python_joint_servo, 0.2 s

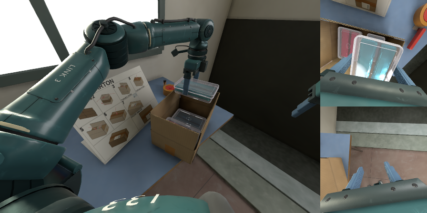R joints 97 56 -76 104 82 -98 59, 501 -282 258, 33 -7 -94, -21 -98 0, 60. L joints 111 10 -108 53 115 -92 120, 581 85 241, 0 0 -100, 99 -17 0, 106. Torso joints 303. Base. Head 23 39. Camera 108 33 492, 72 30 -63, 39 -92 0
right.servo_j([1.701, 0.977, -1.330, 1.824, 1.432, -1.717, 1.025])
right.gripper.move(0.060)
left.servo_j([1.937, 0.169, -1.889, 0.917, 2.008, -1.603, 2.097])
left.gripper.move(0.106)
torso.move(0.303)
base.move(0.000, 0.000, 0.000)
head.move(0.398, 0.679)

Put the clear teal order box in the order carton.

right.servo_j([1.701, 0.978, -1.330, 1.825, 1.432, -1.717, 1.026])
left.servo_j([1.895, 0.183, -1.923, 0.959, 1.999, -1.532, 2.111])
left.gripper.move(0.100)
head.move(0.395, 0.679)
